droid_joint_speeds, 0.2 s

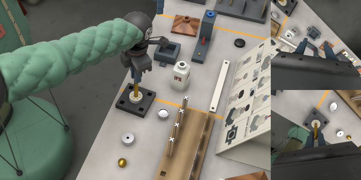R joints 129 30 -122 117 -64 67 27, 642 -47 931, 0 0 -100, 72 -70 0, 13. L joints 113 50 -92 117 -70 97 -86, 643 185 1041, 0 0 -100, -44 90 0, 56. Torso joints 482. Camera 886 -810 1873, -19 59 -78, 95 31 0

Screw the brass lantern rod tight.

[0.27, -0.15, -0.31, 0.03, 0.18, -0.28, 1.86, 1.00, 0.00, 0.00, 0.00, 0.00, 0.00, 0.00, 0.00, 0.49, -0.001]
